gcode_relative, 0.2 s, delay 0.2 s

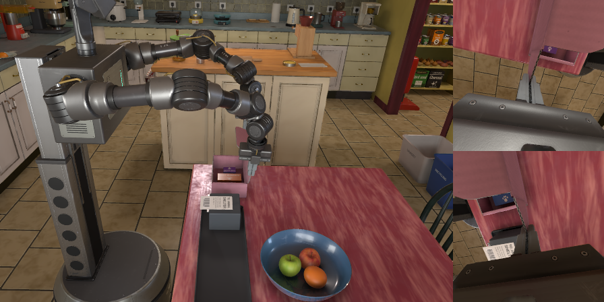R 647 -142 157, -7 19 -98, 100 2 -6, 2. L 637 180 156, -5 -19 -98, -100 -3 6, 2. Base. Camera 553 -1214 832, 0 88 -48, 100 2 3

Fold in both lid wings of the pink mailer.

T1 G91 G1 X-9.7 Y0.9 Z0.6 A-0.1 B-1.3 C-7.9 S0.5
T2 G91 G1 X-10.1 Y-1.4 Z-0.2 A0.7 B-1.0 C8.4 S0.5
